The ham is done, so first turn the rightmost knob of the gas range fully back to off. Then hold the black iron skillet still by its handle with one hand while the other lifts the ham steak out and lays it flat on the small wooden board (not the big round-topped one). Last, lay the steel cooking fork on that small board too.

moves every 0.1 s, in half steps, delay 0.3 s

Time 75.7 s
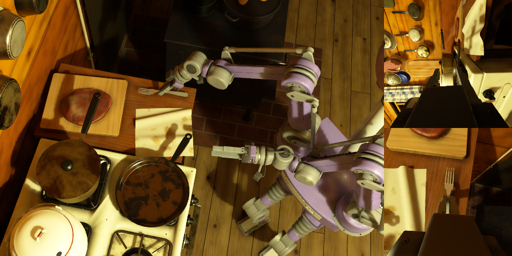C564 R492884480449586503506500600007e603784433 L541863407400503510504600507042e645786366

R410482514
R402496513
R400500513
R402500515500502500500
R402500515
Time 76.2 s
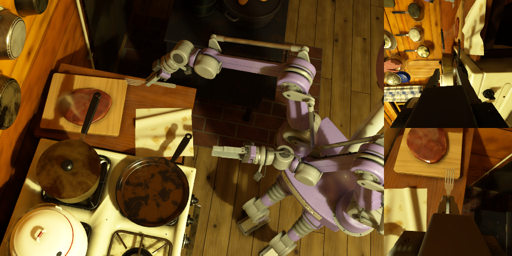C564 R475874483449586503507500600007e592787438 L541863407400503510504600507042e645786366

R402498515
R402498515
R404500513502502502500
R413508512
R425514511
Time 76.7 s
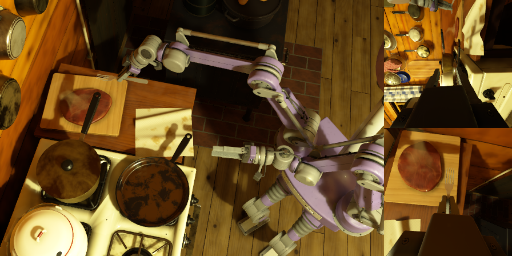C564 R448874487449586503508500600007e571801447 L541863407400503510504600507042e645786366

R445526509
R461538506
R474538504
R484534501
R494526501
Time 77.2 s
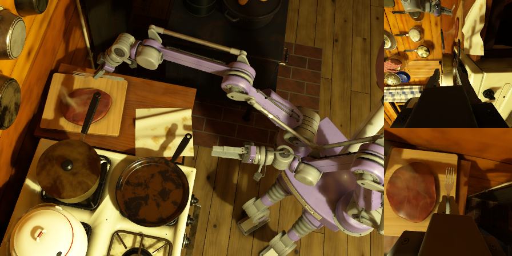C564 R428878490449586505508500600007e556819452 L541863407401503510504600507042e645786366

R498520502
R500510500
hold
hold
hold
